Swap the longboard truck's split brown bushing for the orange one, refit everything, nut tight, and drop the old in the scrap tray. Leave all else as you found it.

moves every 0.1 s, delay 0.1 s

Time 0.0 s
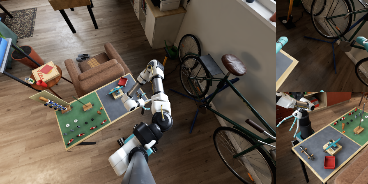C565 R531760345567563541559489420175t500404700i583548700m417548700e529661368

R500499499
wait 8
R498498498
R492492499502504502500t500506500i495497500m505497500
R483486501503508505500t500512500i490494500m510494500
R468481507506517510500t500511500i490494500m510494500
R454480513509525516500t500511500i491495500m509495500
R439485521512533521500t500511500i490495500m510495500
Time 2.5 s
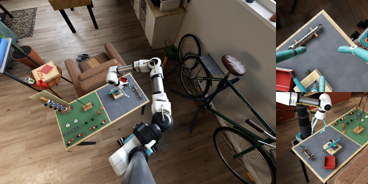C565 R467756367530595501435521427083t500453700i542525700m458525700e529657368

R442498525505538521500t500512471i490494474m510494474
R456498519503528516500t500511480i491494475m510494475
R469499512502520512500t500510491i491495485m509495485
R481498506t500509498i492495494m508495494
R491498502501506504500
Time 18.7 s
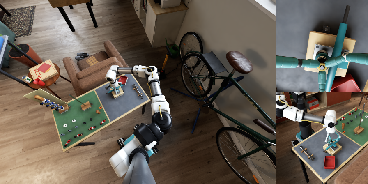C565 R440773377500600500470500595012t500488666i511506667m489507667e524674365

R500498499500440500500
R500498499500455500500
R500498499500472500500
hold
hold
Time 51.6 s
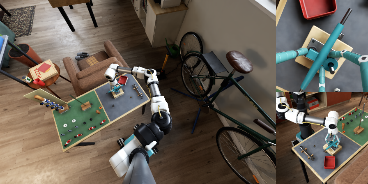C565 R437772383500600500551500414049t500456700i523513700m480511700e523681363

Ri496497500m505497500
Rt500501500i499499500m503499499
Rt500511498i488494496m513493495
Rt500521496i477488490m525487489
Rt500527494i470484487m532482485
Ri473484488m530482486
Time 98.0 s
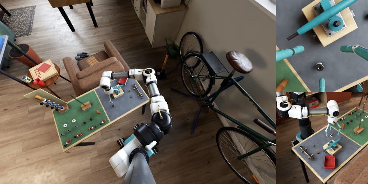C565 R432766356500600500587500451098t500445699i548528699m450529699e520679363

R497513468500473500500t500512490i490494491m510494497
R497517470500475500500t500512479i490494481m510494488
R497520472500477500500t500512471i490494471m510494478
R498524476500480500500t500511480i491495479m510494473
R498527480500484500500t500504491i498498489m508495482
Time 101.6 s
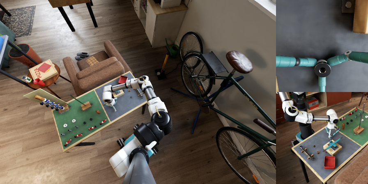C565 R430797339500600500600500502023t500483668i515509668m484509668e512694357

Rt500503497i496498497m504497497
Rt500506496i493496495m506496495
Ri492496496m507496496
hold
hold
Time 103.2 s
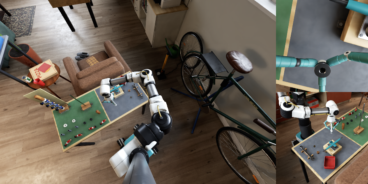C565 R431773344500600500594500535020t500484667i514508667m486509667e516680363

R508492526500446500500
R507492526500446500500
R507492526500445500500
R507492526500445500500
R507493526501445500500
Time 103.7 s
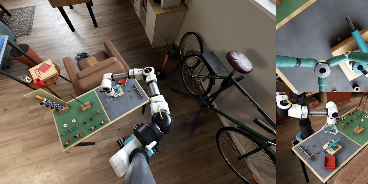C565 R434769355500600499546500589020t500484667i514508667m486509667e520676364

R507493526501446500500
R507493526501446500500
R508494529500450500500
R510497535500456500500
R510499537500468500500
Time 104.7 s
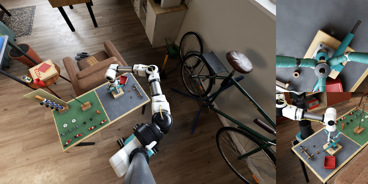C565 R440768377500600499448501586020t500484667i514508667m486509667e525672365

hold
hold
R500501498
R500503498
R500506498
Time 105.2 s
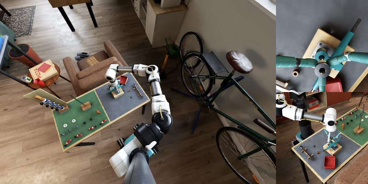C565 R440768378500600500448500586020t500484667i514508667m486509667e525672365

R500507499
R500508499
R500509499
R500510498
R500512499
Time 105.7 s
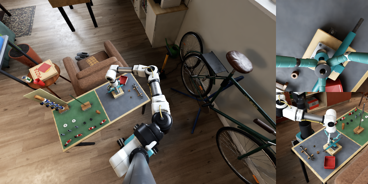C565 R440771378500600500449500586020t500484666i514508667m486509667e525674365

R500513499
R500513500
R500513499
R500513499
R500510499
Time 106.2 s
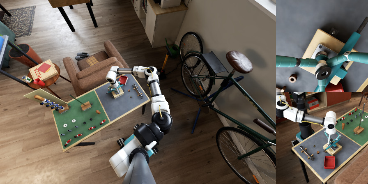C565 R440776378500600500448500586020t500484666i514508667m486509667e524676365

hold
hold
hold
R500499499
hold
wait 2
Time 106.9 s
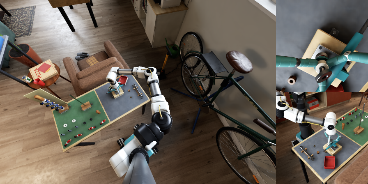C565 R440778378500600500448500586020t500484666i514508667m486509667e524677364

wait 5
R500499499
hold
hold
Rt500504499i494497497m505496498
R500500499t500501499i497499499m502499499
R500501499t500499500i501500500m500501500
R500502499t500499500i501501500m499501500
Rt500498500i501501500m498501500
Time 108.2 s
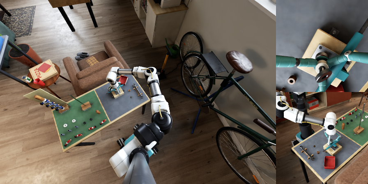C565 R440778378500600500448500586021t500483666i515508667m485509667e524677364

Ri501501500
hold
Rt500498501i501501500
R500500499m499501500
R500498499
R500496499500501500500t500498502
R500494499500505500500t500498502
R500493499500511500500
R500493499500515500500
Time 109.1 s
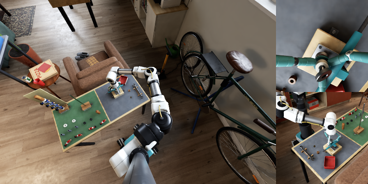C565 R440777378500600500450500586027t500480667i517510666m483511666e524677364

R500494498500517500500i501500501m500500501
R500495498500514500500
R500495498500510500500
R500495499
R500495499
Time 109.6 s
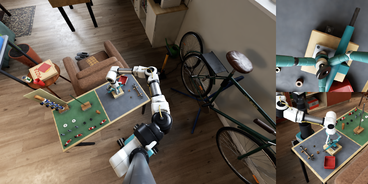C565 R440775378500600500467500594027t500480667i517510667m483511667e524676364

R500495499
R500495498
hold
hold
hold
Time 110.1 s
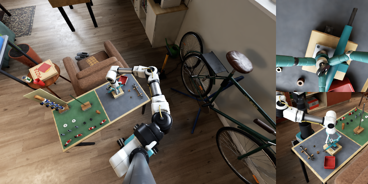C565 R440774378500600500469500595027t500480667i517510667m483511667e525676364

hold
R500498499
R500497499
hold
R500496499
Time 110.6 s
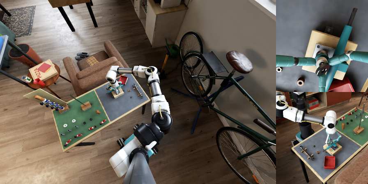C565 R440774378500600500469500595028t500480667i517510667m483511668e525676364

hold
R500496498
R500496498
R500496498
hold
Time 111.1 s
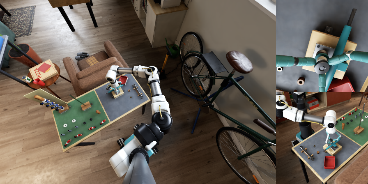C565 R440773378500600500469500595028t500480667i518510668m483511668e525675364

hold
hold
hold
Rm500499500
R500498499502500500500
R500498499505500500500
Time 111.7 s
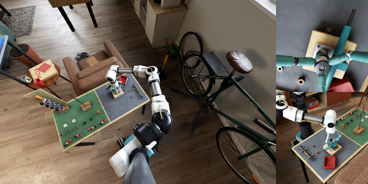C565 R440772378500600500469500595028t500480667i518510668m483511668e525675365

R500498498508500501500
R500498498509500501500
R500499499510500501500
R500499499510500500500
R499499499510500500500
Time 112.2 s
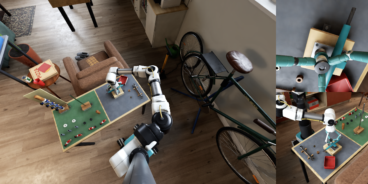C565 R440772378499600509469492595028t500480667i518510668m482510668e526674365

R499500498509500500500
R499501498507500500500
R500503498505500500500
R500503499
R500504499
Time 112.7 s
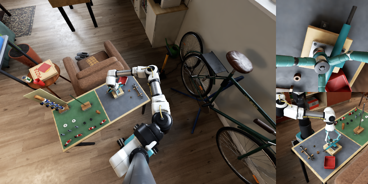C565 R440773379499598520469481593028t500480668i518510668m482510668e525673365

R500504499
R500505498
R500504498
hold
R500500499
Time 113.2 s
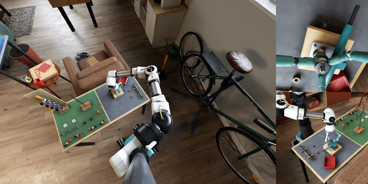C565 R440775379499598521469480593028t500480667i518510668m482510668e525674365

hold
hold
Rt500495500i504503500m496503500
hold
hold
hold
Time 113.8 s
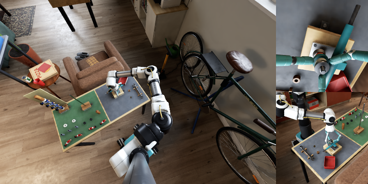C565 R440775379499598521469480593037t500475668i521513668m479513668e525674365

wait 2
R500494499
R500485499
R502475498
R506467496499499500500
R518473492497497499500
R536489487494494499500
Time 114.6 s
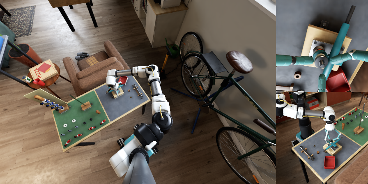C565 R441770379499598521469480593038t500475668i522513668m478513668e526671365

R553508482492491498500
R564520479490489498500
R568526477489488498500
R568529477489488498500
R561533479490489498500
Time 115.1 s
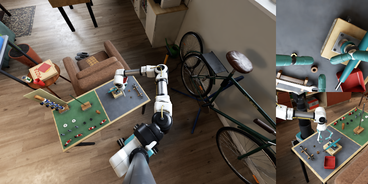C565 R460772372499599510458490590038t500475668i522513668m478513668e545671365

R549539483492491499500
R532539487495494499500e519510493
R517535493
R507524496
hold
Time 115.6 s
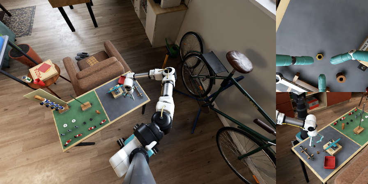C565 R477786365500600500448500585038t500475668i522513668m478513668e557674361

R501505498
R500501499500500500500
hold
R500499499
hold
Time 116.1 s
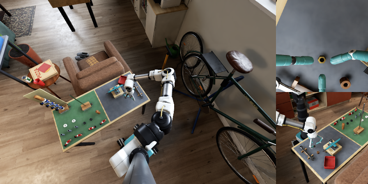C565 R478790365500600500447500585038t500475668i522513668m478513668e557676361

R500502498t500505500i496497500m504497500
R500508498500499500500t500503499i497498499m503498499
R500514498t500501500i499499500m501499500
R500516499t500501499i499499499m501499499
R500516499t500504498i496497498m504497498
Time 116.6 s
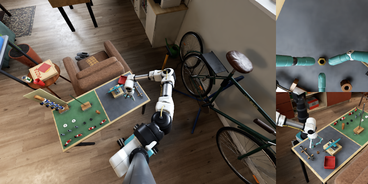C565 R478793365500600500447500585031t500478667i519511667m481511667e556677361

R500514499t500501500i499500500m501499500
R500511499t500502500i497498499m503498499
Rt500499501i501501501m499501501
Rt500499501m499501501
Rt500499501
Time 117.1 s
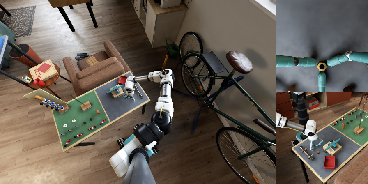C565 R478798365500600500447500585026t500480666i516509666m484509667e554679361

hold
Rt500499501
hold
Rt500504501i496498501m504498500
hold
Rt500504500i496497500m504498500
Rt500505500i496497499m504498500
Ri496497500m504498501
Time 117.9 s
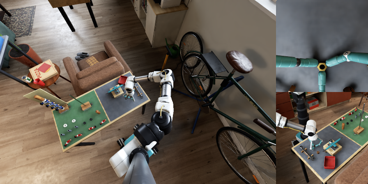C565 R478798365500600500447500585017t500485667i513507668m487508667e554679361

Rt500499501i499500500m504497500
Rt500501499i497499498m502498498
Rt500504497i495497496m505497496
R500500498i494497496
Ri495497497
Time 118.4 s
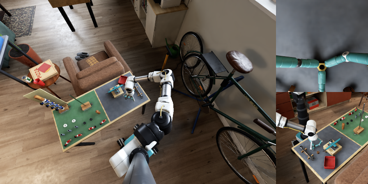C565 R478798365500600500447500585013t500487666i511506667m489506667e554679361

R499494498i495497498
R499486499
R500472499
R500457499
R495445500500499500500
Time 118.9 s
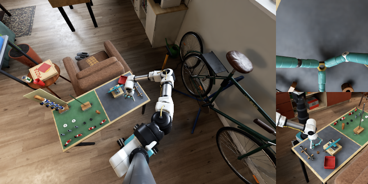C565 R478793365500600500447500585013t500487666i511506667m489506667e555678361

R485437504500496500500
R470441509500491500500
R454453514500485500500e467485511
R441466517500481499500
R433476520500479499500
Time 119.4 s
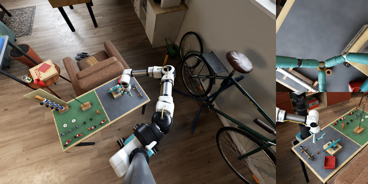C565 R468772369499600500438500579013t500487666i511506667m489506667e554670363

R433483519500481500500
R437490518501485500500
R448496514501490500500
R461499511
R475500507
